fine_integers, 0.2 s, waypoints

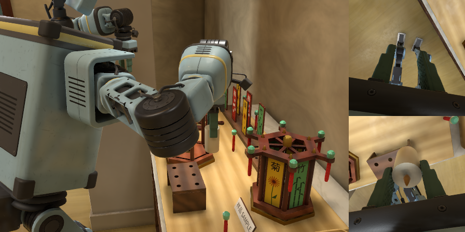R 217 -462 280, 0 -1 -100, -74 -67 1, 39. L 429 132 305, -1 0 -100, 0 -100 0, 34. Base. Camera -462 -937 683, 68 61 -40, 66 -75 -3
21739,-46227,27965,28627,-12744,6,3887,42929,13163,30459,-31404,-29,168,3390,0,0,0

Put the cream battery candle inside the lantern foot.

24444,-42814,31265,28931,-12129,-117,3396,42967,13153,30461,-31409,-28,169,3390,-11,16,-2
